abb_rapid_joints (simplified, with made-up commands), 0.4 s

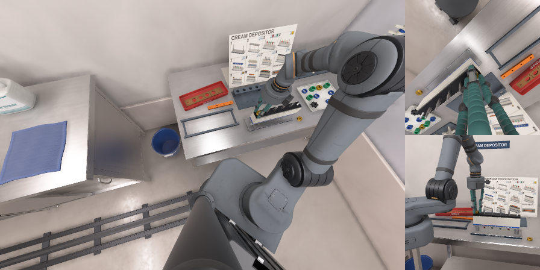R joints 8 -47 21 117 -13 48 153, 463 173 143, 0 0 -100, -79 61 0, 28. Torso joints 738. Base. Camera -15 202 766, 29 21 -93, 59 -81 0
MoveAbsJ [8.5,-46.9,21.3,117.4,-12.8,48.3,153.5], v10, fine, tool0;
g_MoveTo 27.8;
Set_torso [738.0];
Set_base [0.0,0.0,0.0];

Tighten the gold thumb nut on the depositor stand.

MoveAbsJ [7.3,-45.3,21.0,118.0,-12.6,48.0,167.3], v20, fine, tool0;
g_MoveTo 16.1;
Set_base [0.0,0.1,0.0];
